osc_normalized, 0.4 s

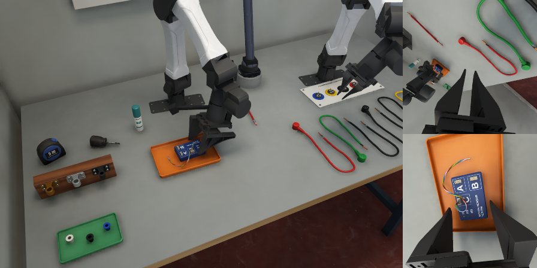R 318 -294 36, 14 -28 -95, -98 -16 -10, 72. L 351 152 153, -8 -54 -84, 82 44 -36, 16. Camera 1023 -448 751, -71 17 -68, 26 97 -2

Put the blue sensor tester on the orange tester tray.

[0.107, 0.044, 0.500, 0.052, -0.127, 0.000, -0.93, 0.000, 0.000, 0.000, 0.000, 0.000, 0.000, 0.58]
